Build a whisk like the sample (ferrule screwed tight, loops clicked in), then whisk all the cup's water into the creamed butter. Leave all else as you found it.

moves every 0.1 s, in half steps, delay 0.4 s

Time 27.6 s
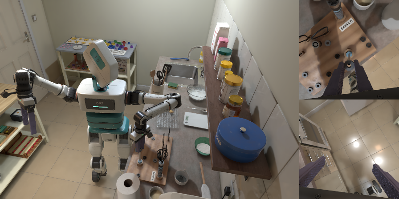C538 R351699431499594466431525569128e318669512 L496756447500600500434500425026e548698500

L500594500e505522496
L500586500
L500568500
L500548500
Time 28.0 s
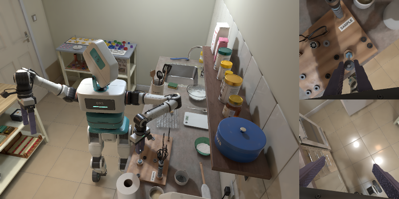C538 R351699431499594466432525569128e318669512 L496763447500600500434500425026e549701499

L500526500
hold
hold
L500500500500500500514
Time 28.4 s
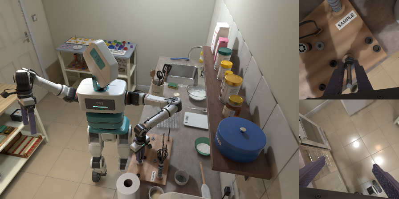C538 R351699430499594466432525569128e318669512 L496781447500600500434500425026e550706498

hold
hold
hold
hold
hold
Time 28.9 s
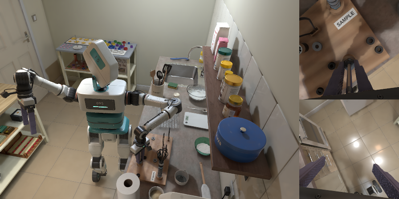C538 R351699430499594466432525569128e318669512 L496785447500600500434500425026e550707498

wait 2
L513468498498492501512
L525434496496480501500
L534416495494464502500
L540412493492452503500
L548412494491446504500e517490542
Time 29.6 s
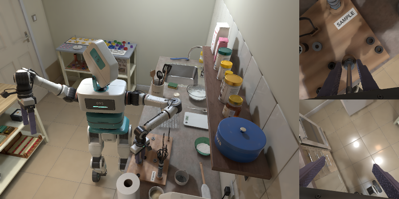C538 R351699430499594466432525569128e318669512 L496785447500600500434500425040e550707498

L555418494490444507500e517496542
L566432495492446509500e517504542
L579452496493446508500e518518541
L585486496493446508500e521534544
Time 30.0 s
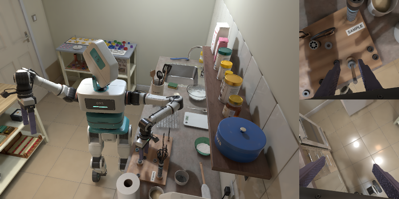C538 R351699431499594466432525569128e318669512 L503768446499600495455495411052e553705505

L588518497494446509500
L590534493496446511500
L591540484494446512500
L587542472495444514500
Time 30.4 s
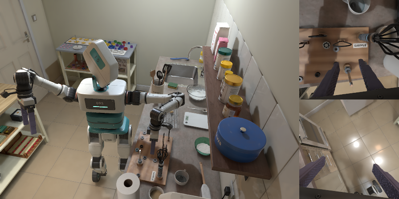C538 R351699431499594466432525569128e317669512 L518753445496599487496487401052e558707515

L582542459497444512500
L575540446498446514500
L568538437496446515500
L562534429496444515500
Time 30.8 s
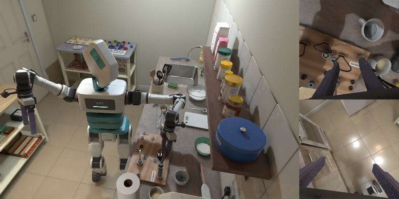C538 R351699430499594466432525569128e317669512 L537759443494598481538485409052e561716524

L552532426496446515500e486476451
L529532428498454514500e482476449
L508528437498464511500e481486452
L497516462499480506500e488494474
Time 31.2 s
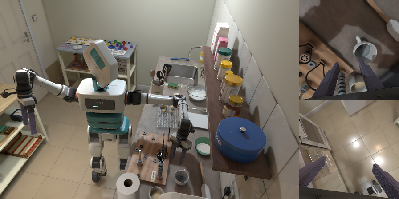C538 R351699430499594466432525569128e317669512 L554768432491597476574491433052e561717522

Le496494491
hold
hold
L499500498
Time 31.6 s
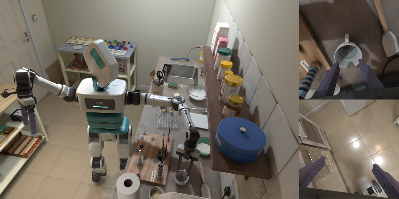C538 R351699430499594466432525569128e317669512 L562775417489596473593500463052e557712510

hold
L500518503502500499475
L500548513504498499500
L501568514508496497500
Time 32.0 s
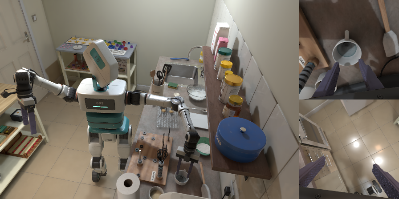C538 R351699430499594466432525569128e317669512 L561775416489595472594500465052e557712509

L501572512508496497500
L499560506506498498500
L500542500
L500526500
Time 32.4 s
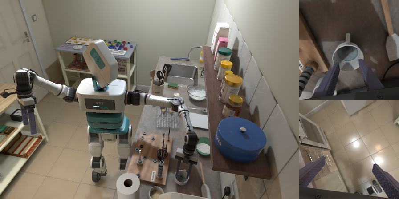C538 R351699430499594466432525569128e317669512 L561782417490596474594500466052e557713509

L501516502
L500510500
hold
hold
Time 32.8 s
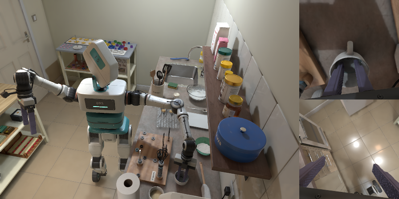C538 R351699430499594466432525569128e317669512 L561794418492597477595500468027e556716507

L501508502502500499497
hold
hold
L501506502500500500509
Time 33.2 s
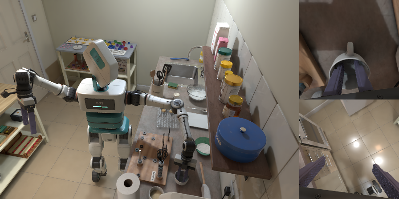C538 R351699431499594466432525569128e317669512 L561794418492597477595500468027e556716507

hold
L501506502500500500497
L500504500
hold
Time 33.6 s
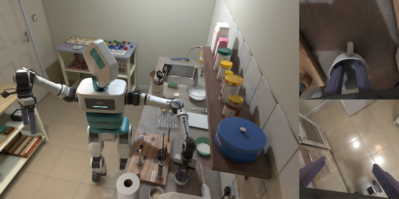C538 R351699431499594466432525569128e317669512 L561794418492597477595500468027e556716507

L500504500500500500509
L500504500500500500497
hold
hold
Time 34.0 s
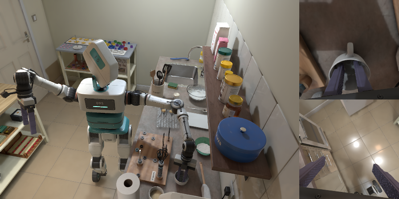C538 R351699431499594466432525569128e317669512 L561795418492597477595500468023e556716507

L500504500500500500496
hold
hold
hold
